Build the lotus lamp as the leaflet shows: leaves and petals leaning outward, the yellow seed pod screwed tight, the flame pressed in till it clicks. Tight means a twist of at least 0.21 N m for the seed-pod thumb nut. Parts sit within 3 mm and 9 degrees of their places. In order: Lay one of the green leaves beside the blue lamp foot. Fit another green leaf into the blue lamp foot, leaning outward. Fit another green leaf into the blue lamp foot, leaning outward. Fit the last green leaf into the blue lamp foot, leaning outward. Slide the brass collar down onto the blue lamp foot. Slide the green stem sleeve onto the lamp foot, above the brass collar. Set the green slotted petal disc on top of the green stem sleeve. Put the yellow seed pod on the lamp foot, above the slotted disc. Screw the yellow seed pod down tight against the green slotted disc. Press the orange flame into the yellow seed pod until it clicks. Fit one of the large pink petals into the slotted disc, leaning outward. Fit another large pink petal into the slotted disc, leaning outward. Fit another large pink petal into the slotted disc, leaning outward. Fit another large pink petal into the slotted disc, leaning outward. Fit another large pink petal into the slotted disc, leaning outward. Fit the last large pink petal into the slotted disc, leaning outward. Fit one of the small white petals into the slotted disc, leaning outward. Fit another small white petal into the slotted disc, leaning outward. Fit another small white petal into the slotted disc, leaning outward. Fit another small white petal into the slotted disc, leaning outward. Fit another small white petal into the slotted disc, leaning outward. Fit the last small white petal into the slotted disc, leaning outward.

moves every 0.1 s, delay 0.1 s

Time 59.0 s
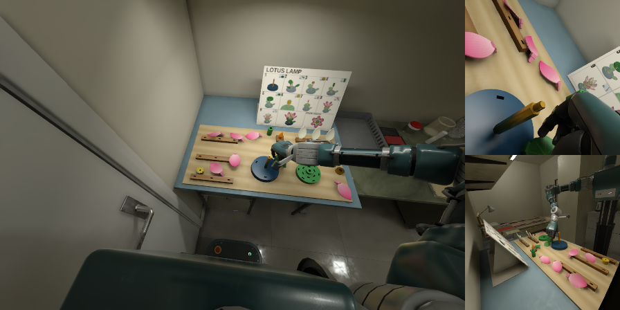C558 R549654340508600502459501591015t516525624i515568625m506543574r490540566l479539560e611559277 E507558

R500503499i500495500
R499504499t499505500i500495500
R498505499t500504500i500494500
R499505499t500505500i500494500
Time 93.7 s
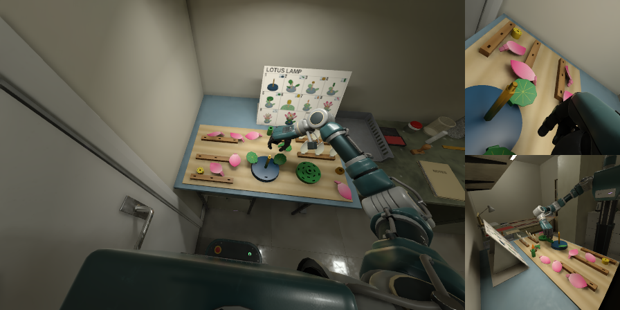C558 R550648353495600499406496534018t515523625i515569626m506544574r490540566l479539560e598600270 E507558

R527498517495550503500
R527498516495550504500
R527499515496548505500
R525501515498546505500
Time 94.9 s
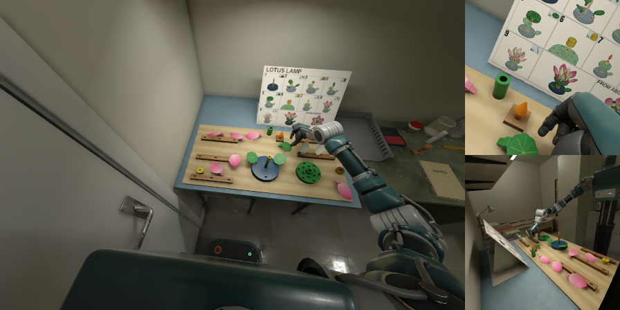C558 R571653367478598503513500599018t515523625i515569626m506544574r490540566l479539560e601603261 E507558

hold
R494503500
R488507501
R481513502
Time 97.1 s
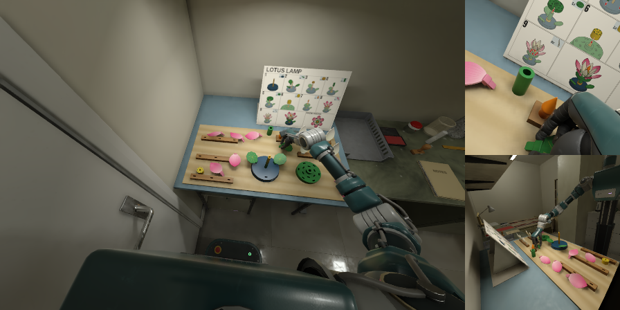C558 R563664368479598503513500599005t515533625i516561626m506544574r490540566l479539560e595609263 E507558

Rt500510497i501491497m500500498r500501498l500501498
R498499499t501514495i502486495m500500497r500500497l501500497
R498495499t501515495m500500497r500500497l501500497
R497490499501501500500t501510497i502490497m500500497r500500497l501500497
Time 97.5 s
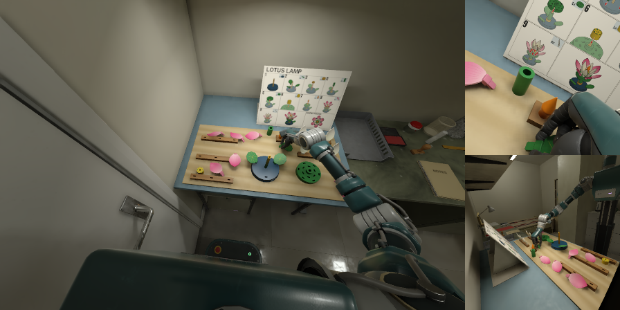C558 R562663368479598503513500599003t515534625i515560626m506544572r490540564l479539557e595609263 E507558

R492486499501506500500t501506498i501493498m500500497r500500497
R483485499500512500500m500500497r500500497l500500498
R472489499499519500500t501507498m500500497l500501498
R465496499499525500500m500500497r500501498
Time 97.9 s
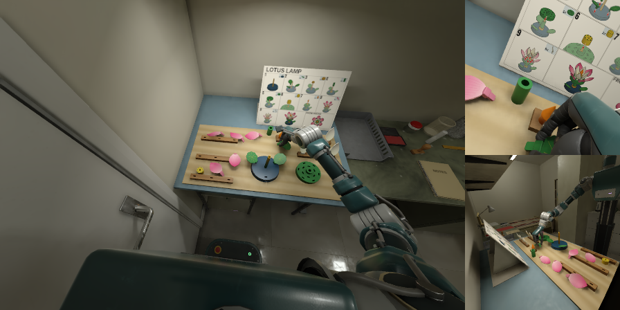C558 R558658368479598506525500597004t515534625i515560626m507544568r491540561l479539555e593610263 E507558

R466503498500525499500t501509497i502491497m500500497l500501499
R472507499500520499500t501510497i502490497m500500497r499501498l500501498e470515509
R483511499500513500500t501509498i501492498e480509506
R492513499500506500500t501508498i501493498r500501498e489505502
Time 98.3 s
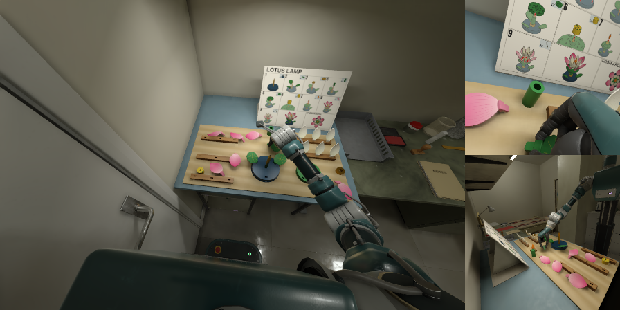C558 R546660368482598511554500584003t515534624i516560626m507544565r490541558l479541552e581618267 E507558

R497512498t501507498
R498507498i501493498m500500501r500501500l500500501
R498503499500500499500
Rr500500501
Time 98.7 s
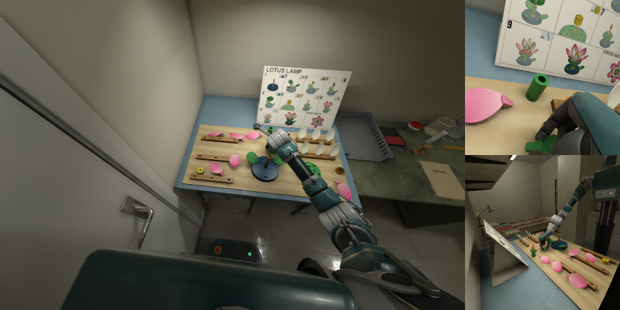C558 R545664368482598512557500582004t515534624i516560626m507544565r490542557l478541552e577620267 E507558

hold
hold
Rt500503499i500497499
Rt500501500i500500501
Rt500499500i500501500
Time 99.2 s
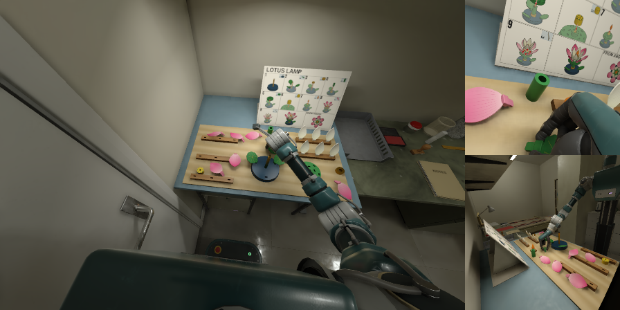C558 R545664368483598512557500582004t515533624i516561626m507544565r490542558l478541553e577620267 E507558

Rt500498500i500501500
Rt500498500i500502499
Rt500497500i499503500
Rt500493500i499508500m500499503r500500502l500499502
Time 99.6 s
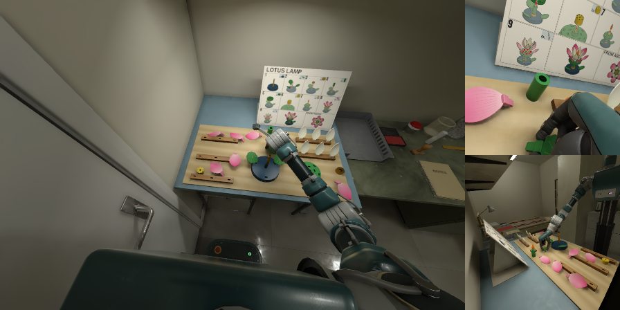C558 R545664368483598512557500582008t515531625i516563626m507545565r490542558l478541553e577620267 E507558

Rm500498504r500500503l500498503
Rm500500503r500500504l500499502
Ri500501500m500500502r499500503l500500502
Rm500500502
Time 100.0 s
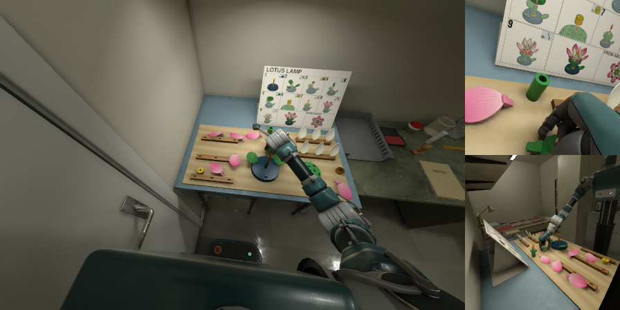C558 R545664368483598512557500582017t515525625i515570626m507543569r490542562l478540555e577620267 E507558

Rr500500502l500500502
Rm499500502r500500502
Rm499500502l501500502
R499497500m500500502r500499501
R498493501m500500502r500499501
R500488501502500503500l500499501
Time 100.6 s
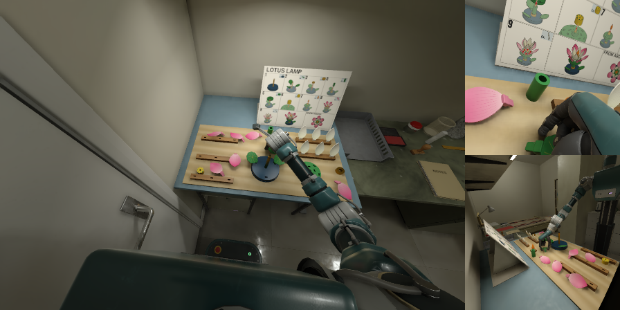C558 R545664368483598512557500582017t515524625i515570626m506543572r490541565l479540558e577620267 E507558

R504483497505500507500m500501502r500499501
R513482490509500513500
R521484482513500518500
R523490479514500519500
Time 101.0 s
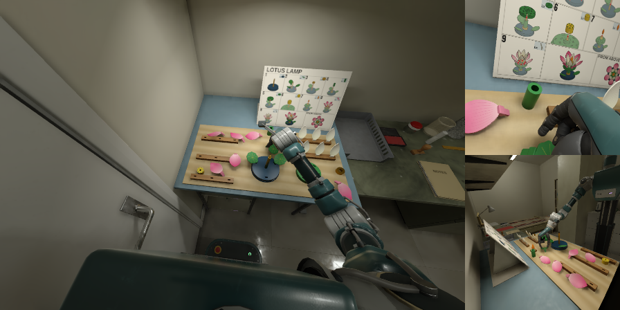C558 R547658367473594519557500582017t515524625i515570626m506543574r490540566l478539559e582620262 E507558

R519497482511500515500
R512503488507500510500
R505506495504500505500
R501505498
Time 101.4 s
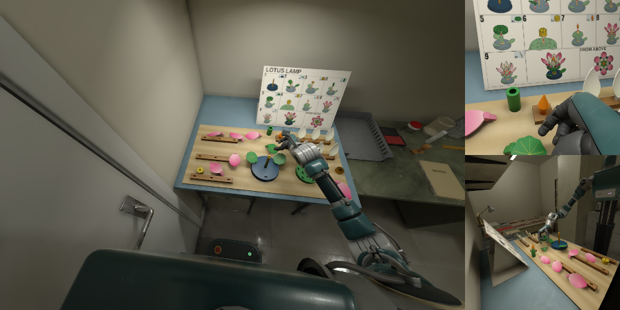C558 R554655361453582532557500582018t515524625i515570626m506544574r490540566l478539559e591619246 E507558

hold
hold
hold
R494502502500499500500e501498505
R489504506500497501500
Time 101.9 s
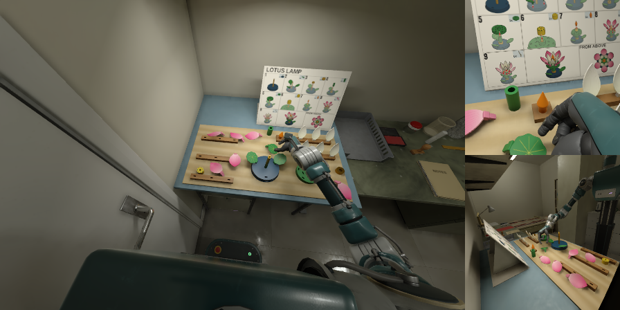C558 R555657361452581534557500582018t515524625i515570626m506544574r490540566l478539559e591620245 E507558

R484507511501496501500
R480510513501495500500
R482512510
R488512506500498500500
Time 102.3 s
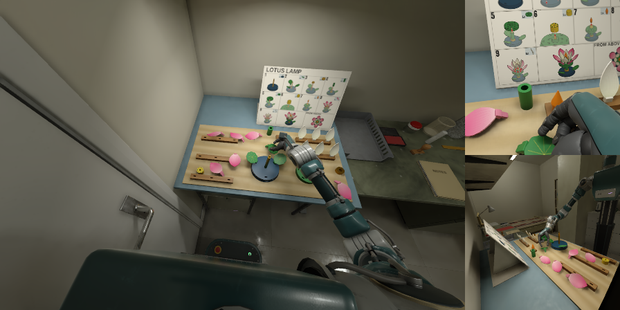C558 R549660365449580531552500585018t515524625i515570626m506544574r490540566l478539559e588620250 E507558

R493509503
R496505501i500499499
hold
hold
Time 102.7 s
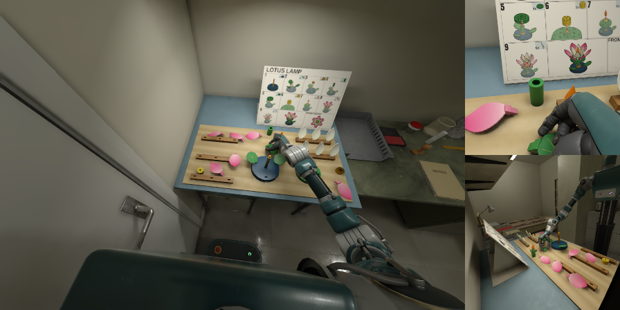C558 R545664367449580531551500586017t515524625i515570626m506544574r490540566l478539559e585622252 E507558

hold
R499499500t500504500i500499500
R499498500t500506500i500496501
hold
Rt500505500i500495500
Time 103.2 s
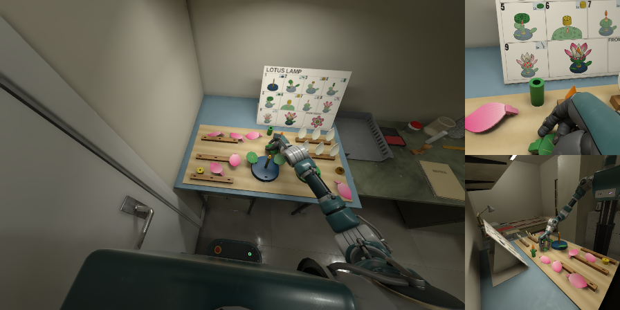C558 R545664367449580531551500586013t515527625i515568625m506544574r490540566l478539559e585622252 E507558

Rt500505500i500493500
Rt500505500i500493500
Rt500505500i501493500
Rt500503499i501495499
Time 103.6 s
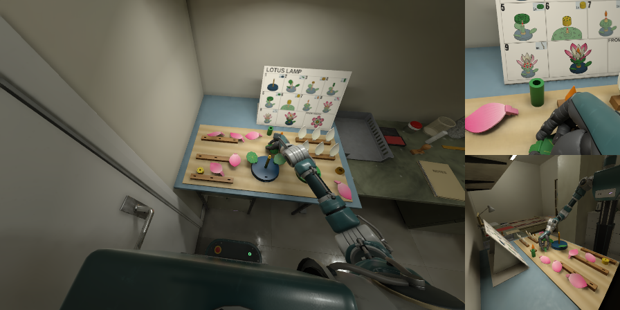C558 R545664367449580531551500586005t515533625i515562626m506544574r490540566l478539559e585622252 E507558

R498499499t500508497i501491496m500500498r500500498l501500499
R498495499t501513496i502487495m500500497r500500497l501500497
R498488499t501511497i502490497m500500497r500500497
R499475498500501499500t501507498i501494498m500500497r500500497l501500497
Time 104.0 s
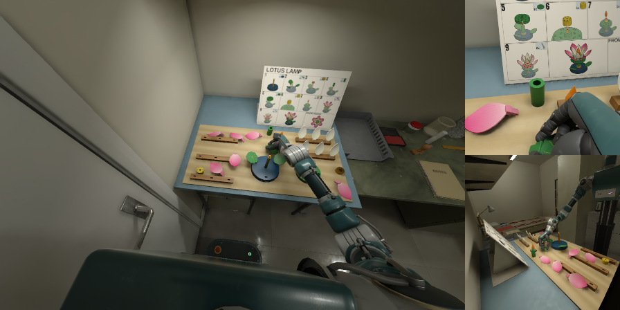C558 R545663367449580530551500586004t515533625i516559625m506544573r490540564l479539558e585622252 E507558

R499467496m500500497r500500497
R498475497m500500497r500500497l500501498
Rt501508498i501492498m500500497r500501498l500501498
R499499499t501507498i501494498m500500497r500501498
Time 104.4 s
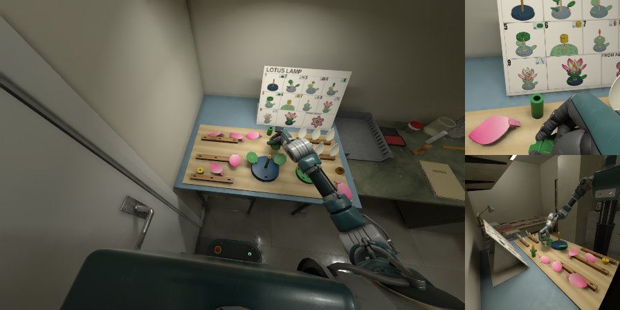C558 R545653366450581531552499586004t515533625i516560626m506544569r490540561l479539555e587620252 E507558

Rr500501499l500501499
R499499499r500501499e504497502
Rt501506498e513488506
R499498500e522479510
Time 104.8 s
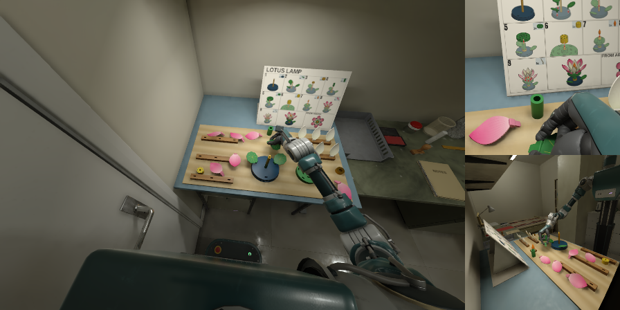C558 R545652366450581531552500586004t515533624i516560625m507544566r490541559l479541553e588620253 E507558

Re524474512
Re523474513
R499499499e520473514
Re517473514
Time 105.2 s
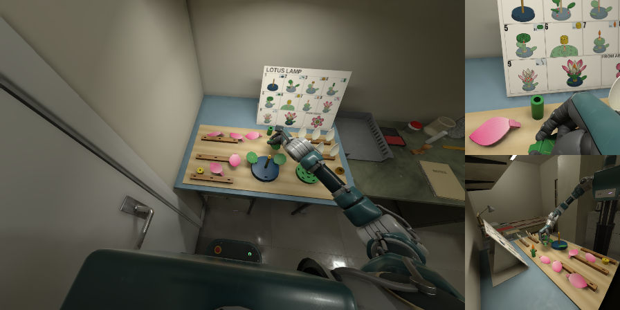C558 R545652366450581531552500586004t515533624i516560625m507544566r490541559l479541553e597610257 E507558

Rt501507498i501493498e515474514
Ri501494499e513475514
R499499500e511475514
Re509474515
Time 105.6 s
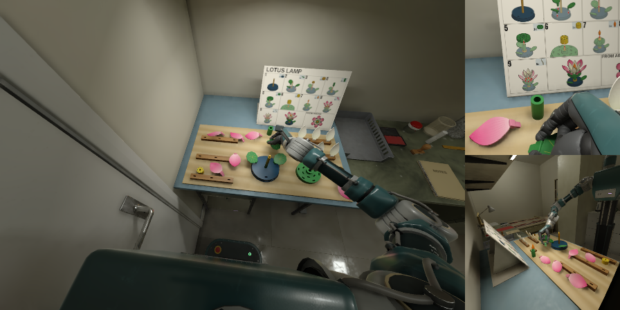C558 R545652366450581531552500585004t515533624i516560626m507544566r490541559l479541553e604599263 E507558

Rt501506499i501493498e507475514
Re506476514
R498499499500500500500e505476514
Re503476515
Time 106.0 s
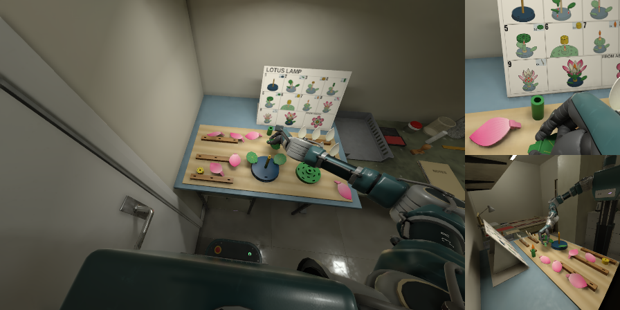C558 R545652366450581531552500585004t516533624i516560626m507544566r490541559l479541553e607589269 E507558

Re501476515
R499499499e500481512
Re500489507
R499499499
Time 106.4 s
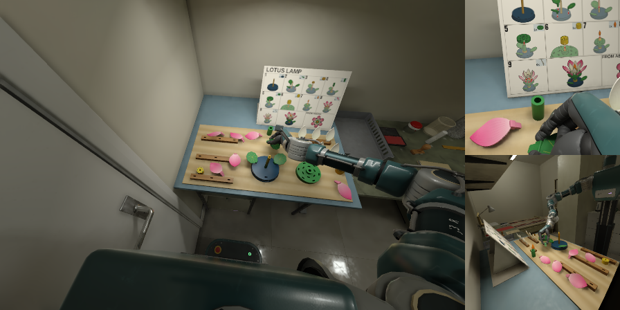C558 R545652366450581531552500585004t516533625i516560626m507544566r490541559l479541553e607580275 E507558

hold
hold
R497474496498506496500
R495450491495514493500e503474508
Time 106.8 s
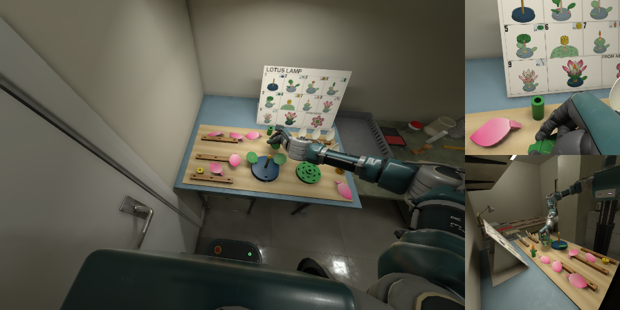C558 R545652366450581530552500585004t516533625i516560626m507544566r490541559l479541553e607578275 E507558

R492442484491521489500t501507498e495471519
R490451477487526486500t501508497i501491497m500500499r500501499e484478529
R487465466484529486500t501510497i501490497m500501498r500501498l500501499e475485535
R486479455481530487500t501511497i501489497m500501498l500501498e470493535
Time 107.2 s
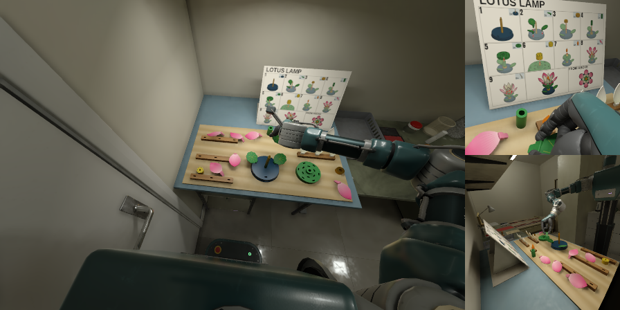C558 R544632360471590532574500567004t516534624i516560626m507544566r490542559l479541553e605569283 E507558

R486490447480530488500t501512496i501488496m500500498r499501498e467502532
R486500445479530490500t501513496i502486495e466499530
R488514451478530492500m500500499e465495528
R491527462478529494500e468497523
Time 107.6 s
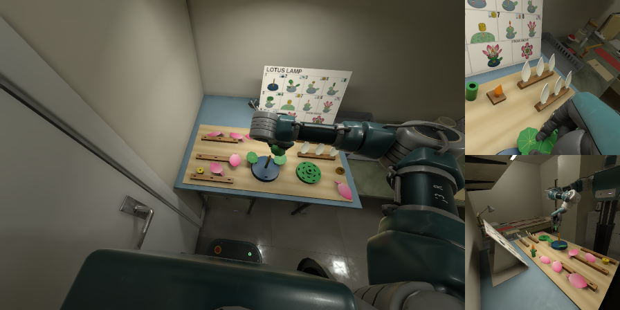C558 R540627339496599512595500530003t516534624i516560626m507545563r490543556l478542551e592567296 E507558

R493541474481524497500e471502518
R495549482485518498500e475503514
R497547488491511499500e479502511
R498538493496506500500e484506507
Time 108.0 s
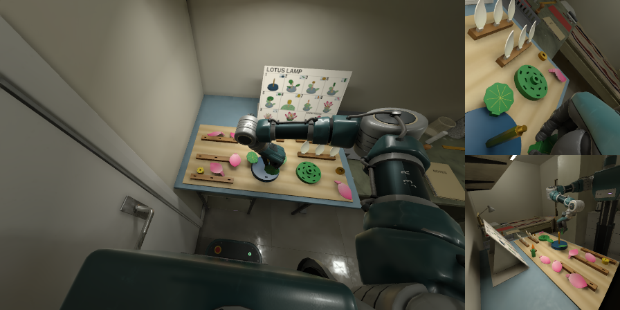C558 R538644325502599485600497496003t516534624i516559626m507545563r489543556l478542551e580567304 E507558

R498525496e491508503
R499515498
R499506499t501511497i502489496
Rt500507498i501493498
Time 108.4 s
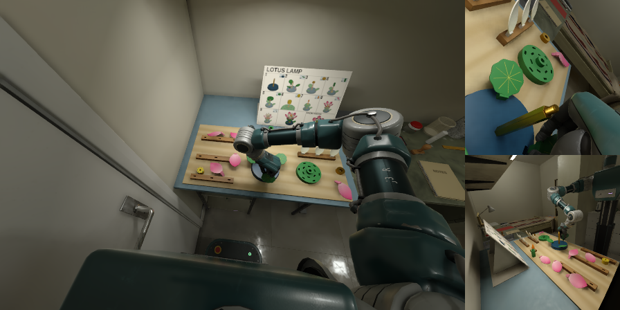C558 R537656323502598481599496490003t516534624i516559626m507545563r489543556l478542551e575569305 E507558

Rt500506498i501494498m500500501r500500501
Rm500500502l501499501
Rm500499502r500499502
R499501499500499500500l501499501
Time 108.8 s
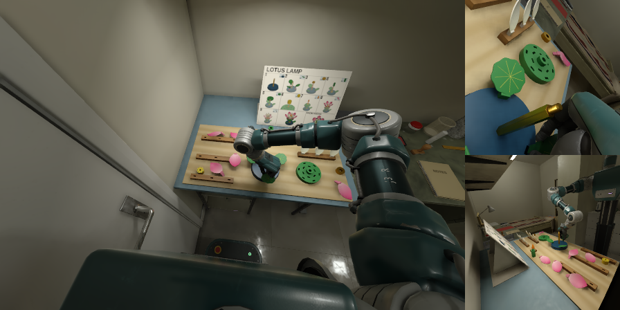C558 R537656323501598481599497490004t516533624i516560626m507545564r490543557l478541552e575570305 E507558

R500502499499499500500
R500503499499499500500
R499504499
R499505499
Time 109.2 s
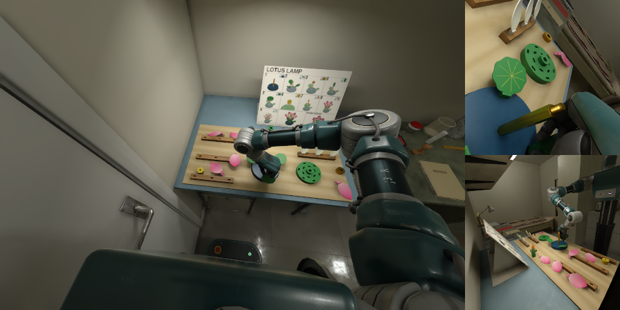C558 R538657323501598481600497491004t516533624i516560626m507544565r490542558l479541553e575570305 E507558

R499504499
R499502499
hold
hold
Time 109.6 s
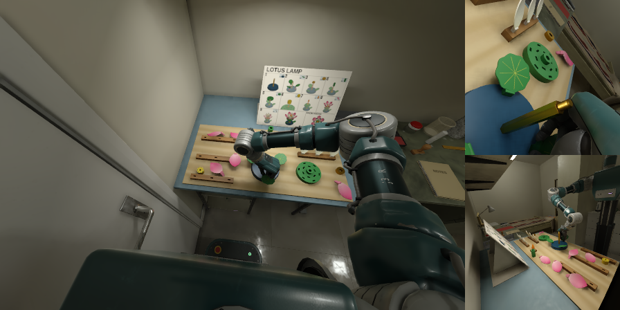C558 R537659323502598480600497492004t516533624i516560626m507544565r490542558l479540553e575571305 E507558

R499502499
R499505500t500504499i500495499m500500502r500500501l500500501
R499507500l500500502
R499507499i501495499r500500501
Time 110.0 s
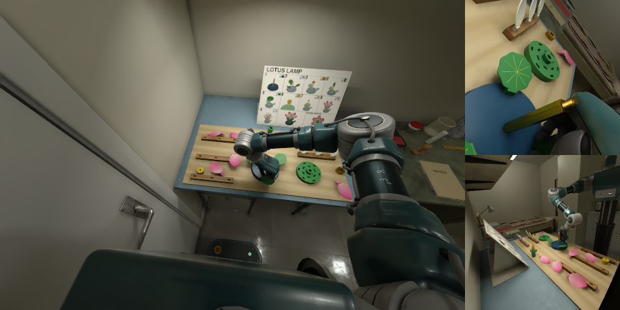C558 R538660324502598481600497492004t515533624i515560626m507544566r490542559l478540553e574572305 E507558

R499505498m500500501r500500501
hold
hold
Rt500502500i500497499
Rt500501500i499500500
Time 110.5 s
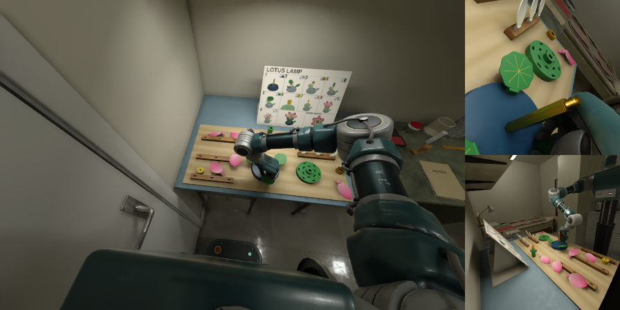C558 R538661324502598481600497492004t515534624i516561626m507544567r490542560l478540554e574573306 E507558

Rt500499500i500501500
Rt500498500i500502500
Rt500497500i500503500
Rt500496500i499504500
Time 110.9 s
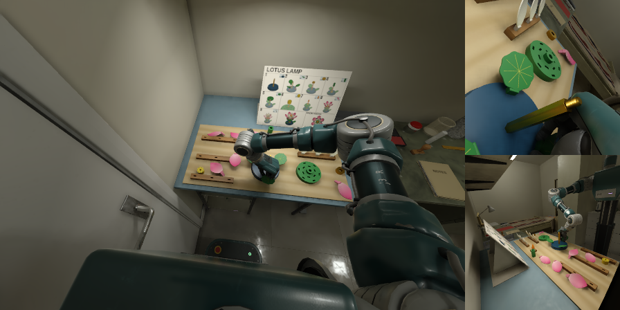C558 R538661324501598481600497492004t515533624i515561626m507544568r490542560l478540554e574573306 E507558

Rt500490501i499509500m500500502r500500502l500500502
Rt501488501i500510500l501499503
Rt501487502i500509500m499501503r500500502l501498503
Rt501487502m499500502r500500502l501499503
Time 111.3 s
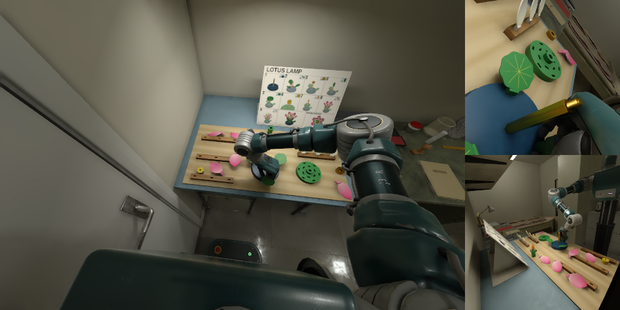C558 R538661324502598481600497492011t514531623i515569625m507544569r490542562l479540557e574573306 E507558

Rt501491502i500501500m500499505r500499504
Rt501498501i500497499m500499503r500499502
Rt501500501i500495500m500500499r500499499l500501498
Ri500496500m500500497r500500497
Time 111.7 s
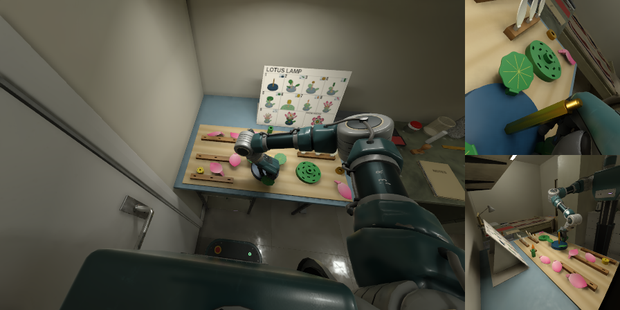C558 R538661324501598481600497492011t514531623i515570625m506543574r490541565l479539559e574573305 E507558

Rm500500497r500500497l500500497
R499501498i500497500m500500497r500501498l500500498
R500496499t501498501r500501498
R501489500501500500500i500497500
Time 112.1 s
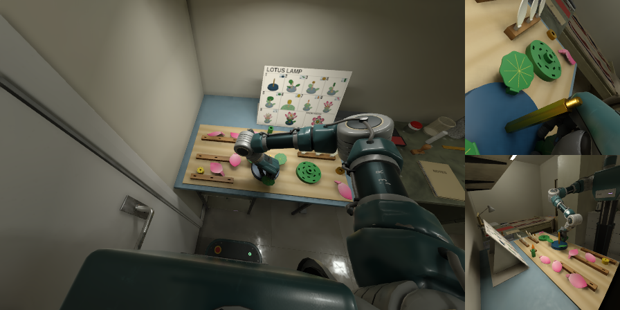C558 R538661324501598481600497492009t515531623i515567625m506543569r490541562l478540556e574573305 E507558

R501483499503499501500t500495501i500501500m500500503r500500503l500500502
R499483495506498502500m500500503
R497489492508497502500r500500502
R497496493506498502500m500500502r500500502l501500502
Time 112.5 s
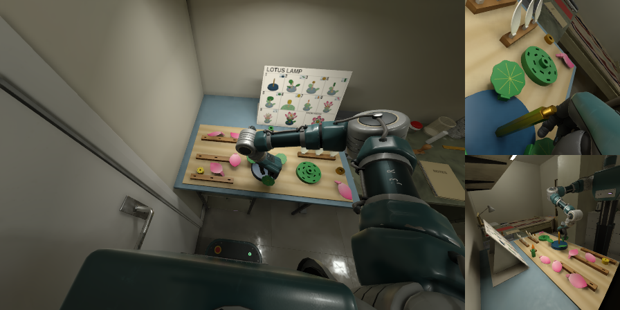C558 R538655323500599487600500494014t515527624i515567625m506543571r490541564l478540557e578569304 E507558

Rm500500502
Rm500500502
Rt500503500i500498500m500501502r500499501
R498499498t500505500i500496500
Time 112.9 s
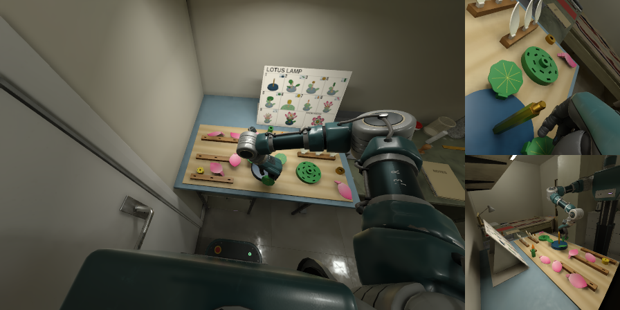C558 R537655322498600490600501495014t515526624i515568625m506543573r490541565l479539559e580569303 E507558

R498499498501500500500t500505500
Rt500504500i500496500
R498501499501499499500t500504500i500496500
R498503499t500504500i500496500
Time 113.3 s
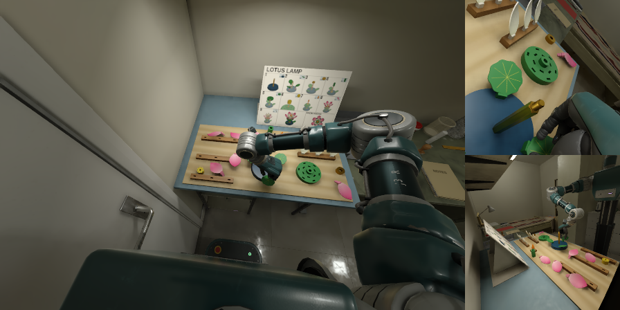C558 R537654322498600491600501495007t515532624i516563625m507544574r490540566l479540559e580569304 E507558

R498505499t500504500i500495500
R499505499t500504500i501495500
R499505499t500502499i500498499
R499504499t500504499i501496499m500500498r500500498l500500499
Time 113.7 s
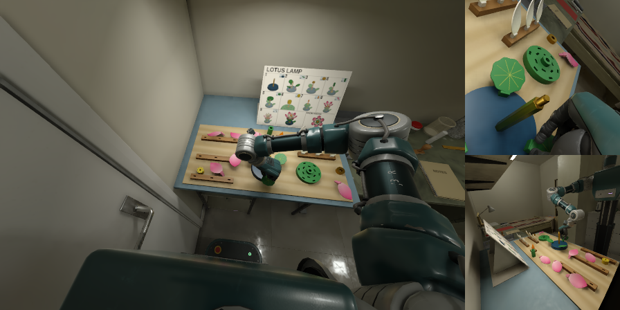C558 R537656322499600492600501496000t515537624i516557625m506544574r490540566l479540559e579570304 E507558

Rt500501500i500499500m500499500r499500500l500500501
R499501499t500503500i500497500m500499498r500500499l500500499
Rm500500497r500501498l500500498
Rt500502499i500497499m500500497r500500497
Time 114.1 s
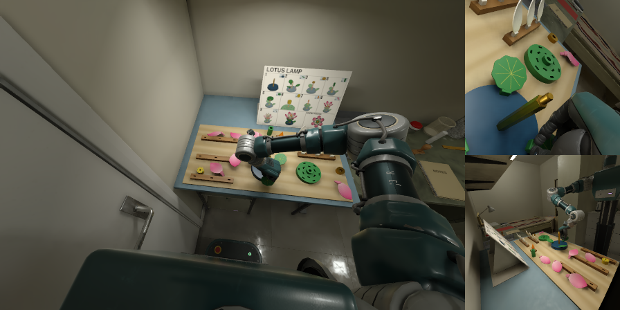C558 R537657322499600492600501496000t515539624i516554625m507543573r490540565l478540559e579571304 E507558

Rt500498501i500502501m500500502r500500502l500500501
Rt499494501i499505501m500500502r500500502
Rt499487501i498511501m500500502r500500502
Rt499482500i499514500m500500502l501500501
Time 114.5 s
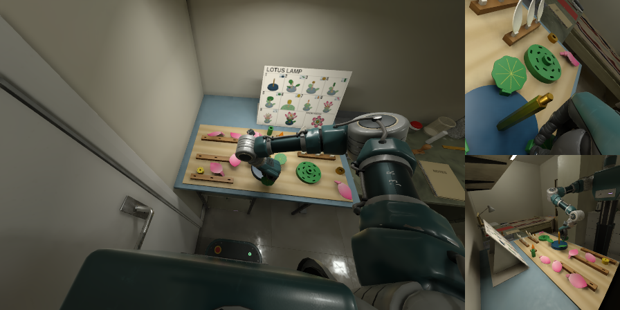C558 R537657322499600492600501496000t515538624i516556625m507543573r490540565l478540559e579571304 E507558

Rt499482500i499513500
Rt499487499i499510499
Rt500499500i499503500
Rt501505500
